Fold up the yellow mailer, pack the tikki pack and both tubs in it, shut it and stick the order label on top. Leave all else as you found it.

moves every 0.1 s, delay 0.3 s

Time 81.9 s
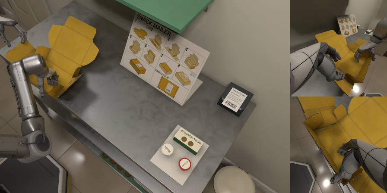C558 R377748419481592466512537592088t510495634i525600635m507598635r489599631e397713328 L340716465519582446406499465048t513482634i525418636m507417635r489416632e225649464

Rt500508501i500498500m500507501 L529530472520517510500
Rt500508501 L529536473519516510500
Rt500507501i500499500 L524544478516513508500
Rt500504501i500501500 L514553486509508504500
Rt500503501i500502500m500508501 L505554493504503502500
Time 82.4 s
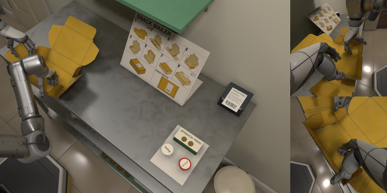C558 R377748419481592466512537592089t509495634i525601636m507598635r489599631e397713328 L352725450492597478400491498048t513481634i525417636m507417635r489416632e245658468

L500543498
R502504499501500501500t500503501i500502500r500501500 L499528500
R503494503506502500500t500501501i500504500m500509501r500504500 L499512500
R505489508508502500500t500501500i500505499r500507500
R507491511505500500500t500498500i500505500m500506500r500510500 L497507500
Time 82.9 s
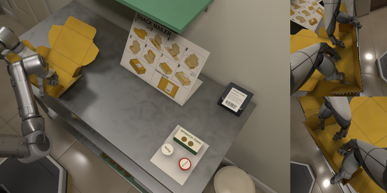C558 R377748419481592466512537592089t509494634i525601636m507598635r489599631e397713328 L358750444481598495402482509048t513481634i525417636m507417635r489416632e259674464

R506496511t500496499i500508499m500506500r500510500 L497507500i500497501m500495502
R506499509500500500500r500506500 Li500496501
R505502506499500500500 Li501495501m500494502
R503507501497500501500 Lm500493502
R501511498495500501500t500504501 Li501495501m500493502
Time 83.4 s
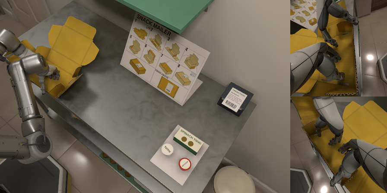C558 R379744423481595474514528595104t509489633i525609635m507611636r489611631e398713328 L359751444484599496402484509045t513481634i525420635m506420634r489416632e259675463

R500513497494499501500t501506502 Li501495501m500492502
R500512497495499501500t501508503 Li501495501
Rt501510503 Li501495501m500492502
R501510497t502511504 Li501495501
Rt502514505
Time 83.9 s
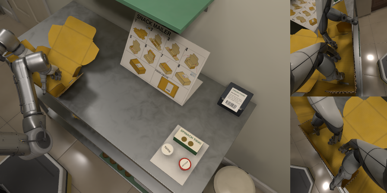C558 R380746424480593469514534593104t508483631i525613635m507612635r489613631e398711331 L359751444484599496402484509047t513481634i525418635m506419635r489416632e258676463

Rt502516505 Li501494501m500491503
Rt502516505m499500501
Rt502515504
R500510497t502514504
Rm499501502 L498502500499500502500t500501500i501492501m500489503r500499500
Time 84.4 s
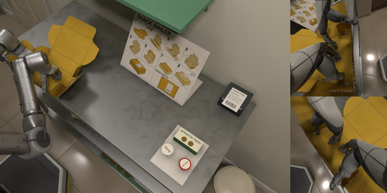C558 R380747424481593468514535593104t508485631i525613635m507613635r489613631e398711332 L359751444484599496402484509047t513481634i525418635m506418635r489416632e258676463

Rt502514504 L498480501498499502500t499505500i501488500m500484502r500496500e499484509
Rt502516504m498501502 L496456504496497500500t499508500i501486499m500481501r500492500e492471514
L488444511491492497500t498510499i500493499m500491498r500490500
Rt502517504 L478447518486487494500t498511500i499495500r500489500
L472454524482485491500t498511500i499495500m500498499r500489500
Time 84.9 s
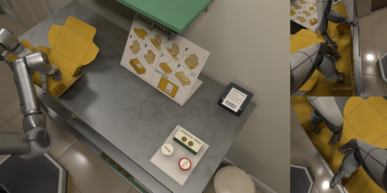C558 R380746424481593468514535593104t508487632i525613635m507612635r489613631e398711332 L358748445483598495402484509057t513483634i525410636m506409637r489415632e258673464

L471463527479483490500t498511500i499492500m500495500r500490500
L474472530479482491500t498510499i500492500m500492500r500490500
Rm498502500 L478482531479481492500t499510499i500490500m500490500r500490499
L482492531480480493500r500492499
Rm497502500 L485500532480480495500m500496500
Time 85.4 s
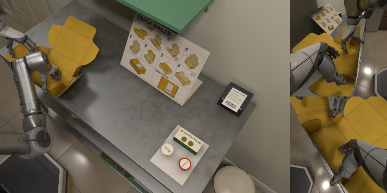C558 R380746424481593468513535593104t509491633i525613635m507612636r489613631e398711332 L348723453500595468401496489086t510500634i525398635m506398635r489397632e237656467

L487504532480480496500i500499500
L487506532480480496500
L487506531481480496500
Rt502514503 L487506530481480496500
L488506530481480496500
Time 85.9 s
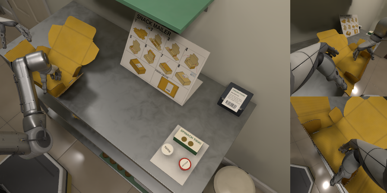C558 R380746424480593468513535593104t509491633i525613635m507612635r489613631e398711332 L339718469527576441411497455104t509510633i525387635m506388636r489387631e224651463

Rt502513503m498502501 L488507530481480495500
Rt502512503 L487507529481480495500
Rt502511502 L490509528481480496500
Rt502511502 L499520527483482496500
Rt501510502 L510531524487485497500e521528499
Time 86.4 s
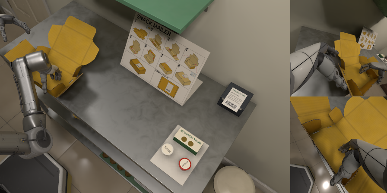C558 R380746424480593468513535593104t509491633i525613635m507613635r489613631e398711332 L333720486557548433432482429104t509510633i525387635m506388636r489387631e219659458

Rt501508502 L523542516492491499500e535533502
Rt501507502 L529543509e541534501
Rt501506501m498503501 L520526502
Rt501506501 L508508499
Rt501506501m497505501
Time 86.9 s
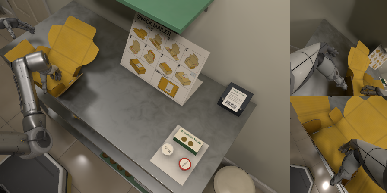C558 R380747424481593469513534593104t509491633i525613635m506612635r489613631e398711331 L336733500577526442452464420104t509510633i525387635m506388636r489386631e227672456

Rt501504501
hold
Rm498505501
hold
hold
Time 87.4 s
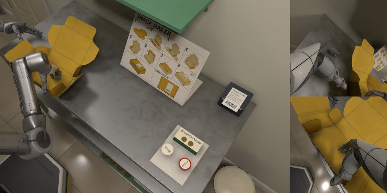C558 R380747424481593469513534593104t509491633i525613635m506612635r489613631e398712331 L341739501577527443453463420104t509510633i525387635m506388636r489386631e233677456

Rm498506501
hold
Rm498507500
Rm498507500
hold
hold
Rm498508500
hold
hold
hold
Rm498509499
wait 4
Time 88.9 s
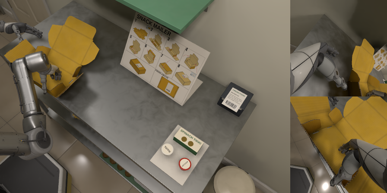C558 R380747424481593470513533593104t509490632i525613635m506612636r489613631e398712331 L341739501577527443453464420104t509510633i525387635m506388636r489386631e233677456

Rm498509500
hold
hold
hold
Rm498510500
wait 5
Rm499511499
hold
hold
hold
Rm498511499
hold
hold
Rm498512499
Le501509494
Le501520487
L501500499e502527482
Le505529480
Le509530478
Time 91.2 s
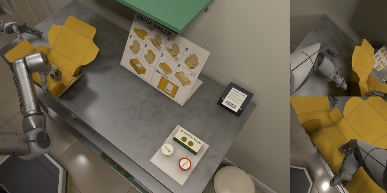C558 R380747424481593469514533593104t509490632i525613635m507612635r489613631e398712331 L341739501577527443453464420104t509510633i525387635m506388636r489386631e233679455

L501500499500500499500e513531477
L501500499e517531476
Rm498512499 Le521530476
Le522525480
Rm497513499
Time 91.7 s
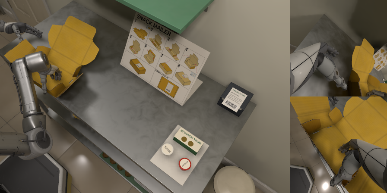C558 R380747424481593469514533593104t509490632i525613635m507612635r489613631e398712331 L341739501577527442453464420104t509510633i525387635m506388636r489386631e236694444

hold
hold
L513498492498500502500
Rm498513498 L526497485496500503500
L532496482495500503500
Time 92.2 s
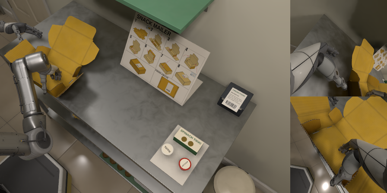C558 R380747424481593470514533593104t509490632i525613635m507612635r489613631e398712331 L341739501577527442453464420104t509510633i525387635m506388636r489386631e243703436

L532496482495500503500
L530497482496500503500e515505497
L529497482496501503500
L526497483495508499500
L522497484496515493500
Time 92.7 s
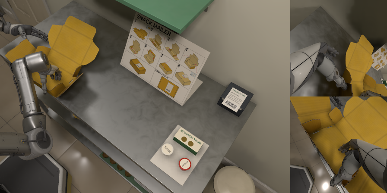C558 R380747424481593469514533593104t509490632i525613635m506613635r489613631e398712331 L353738494576526441454456422104t509510633i525387635m506388636r489386631e247704435

Rm498513499 L513497481500517490500
L503495478503515489500
L493493473506511490500
L486494470507506493500t500501500
L483498470503501498500
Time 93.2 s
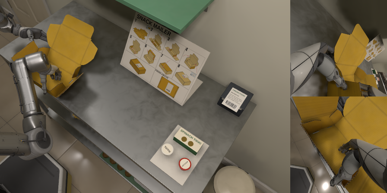C558 R380747424481593469514533593104t509490632i525613635m507612635r489613631e398712331 L364736484566518427439456435104t509510633i525387635m506388636r489386631e258704438

L485502472497498503500
L494503478498490505500i500502501
L503501485503483506500
L506501487508480503500
Rm498514498 L506503487512481501500r500502501
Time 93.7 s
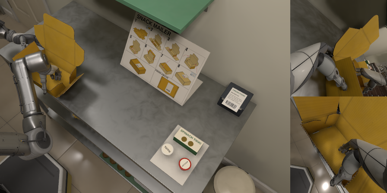C558 R380747424481593470514533593104t509490632i525613635m506613635r489613631e398712331 L357735469560517422430464438104t509511633i525386634m507387635r489386631e248709429

L506506487516485501500
L506508487518489502500
L504506491512494502500i499503501
Rm498514498
Li500504501r499500500
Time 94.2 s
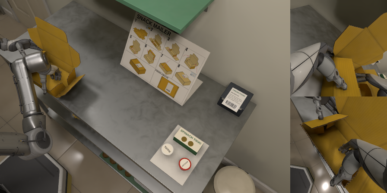C558 R380747424481593470514533593104t509490632i525613635m506612635r489613631e398712331 L359736465578530445453471417104t509510633i525387635m507387636r489386631e241717410

Lt500499500
hold
hold
hold
hold
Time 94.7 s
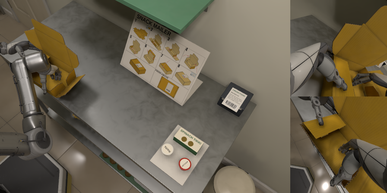C558 R380747424481593469514533593104t509490632i525613635m506612635r489613631e398712331 L359738463581538456459482410104t509511633i524388635m507387636r488387632e242719404

Rm498515498
Lt500498501
hold
Lt500497501i501503501
Li501504501
Li501506501
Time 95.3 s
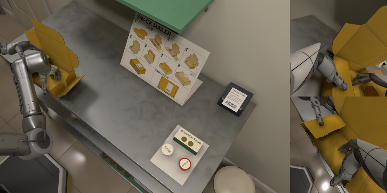C558 R380747424481593470514533593104t509490632i525613635m506613635r489613631e398712331 L359738463581538456460482410104t509511633i524388635m507387636r488387632e242719404

Li500507502
Li500509503
Lt500497500i499510503
Li499507501r501500500
hold
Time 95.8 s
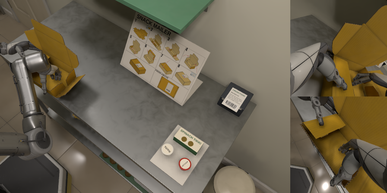C558 R380747424481593470514533593104t509490632i525613635m506613635r489613631e398712331 L359738463581538456460482410104t509510633i525391635m507387636r488387632e242719404

Lt501496501i500501500
Li500502501
hold
Li500501501
Li501500500
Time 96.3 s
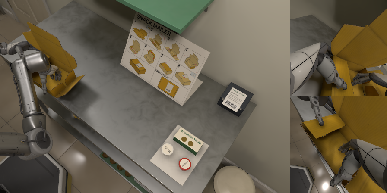C558 R380747424481593470514533593104t509490632i525613635m507613635r489613631e398712331 L360738462581538456459482410101t509509633i524397637m507387636r489387631e242719404

Li500499500
Li500499499
L502502499501498501500i500499499
L499503498501489503500i500499499
L496504496501480506500i500496499e527517444
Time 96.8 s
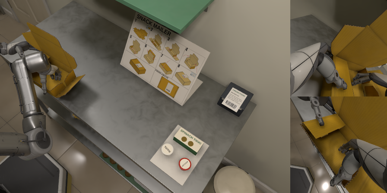C558 R380747424481593470514533593104t509490632i525613635m506613635r489613631e398712331 L360738462581538455459482410101t509509633i525395637m507387636r489387631e242719404

Rm498516498 L494504493501476508500i500494498e531514439
L493504493501475509500i499494498e532508442
L492505492501474509500i498497499e533504445
L493503490501476509500t500499500i499497499e530501453
L499503489501488513500e513500486
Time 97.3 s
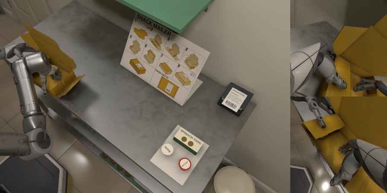C558 R380747424481593470514533593104t509491632i525613635m507613635r489613631e398712331 L358739462586546479487480403102t509507633i526390635m507387636r489387632e251724386

Rm497515498 L505504491501500517500e495500520
L506505496505505520500e488500539
L504505499508505523500e489499545
L503504500510504524500e492496547
L503503500511503523500e497494546
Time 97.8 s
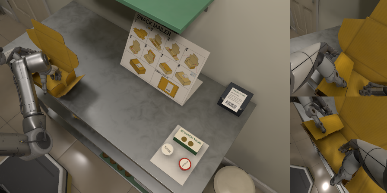C558 R380747424481593470513533593104t509492633i525613635m507613635r489613631e398712331 L356741458575566500514484402100t510505634i524389635m506387636r489387632e259725374

L502504500512503523500
L501504500512504523500i500499500e513497522
L502504500512503523500e515497518
L501504500513503522500
L501505500514503522500
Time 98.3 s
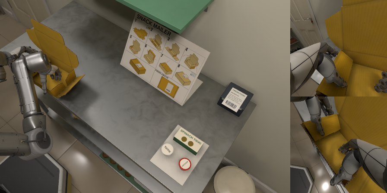C558 R380747424481593470513533593104t509492633i525613635m507613636r489613631e398712331 L355743458541590512510509401100t510505634i524389635m506387636r489387632e257723395

L500505500513502521500
L499503501508503518500
Rm496515497 L499500502503505514500i501500500
L498499502500506510500
L497498502499506508500
